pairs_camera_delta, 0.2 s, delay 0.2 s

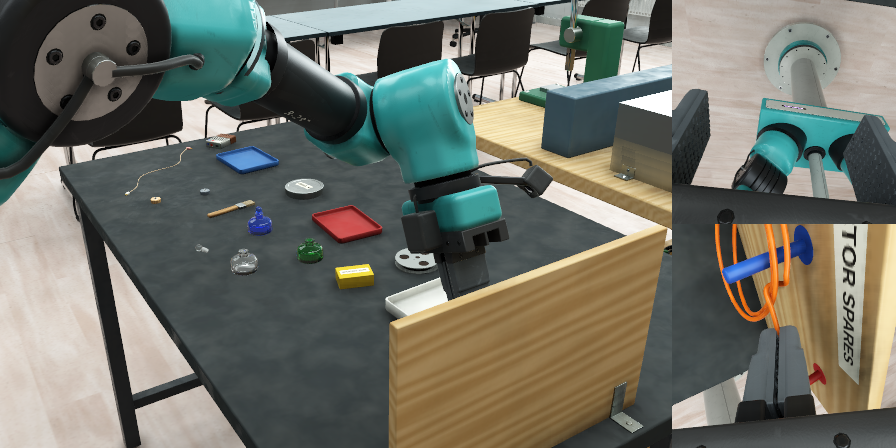R 131 71 706, 23 97 6, 45 -5 -89, 0. L -257 -246 815, 3 90 43, 46 37 -81, 94. Camera 1391, -3 -90 -43

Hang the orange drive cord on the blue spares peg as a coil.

R: position x=+0 y=+7 z=+3 rotation rx=+0.0 ry=+0.0 rz=+0.0 grip=-1 | L: position x=+0 y=+0 z=+0
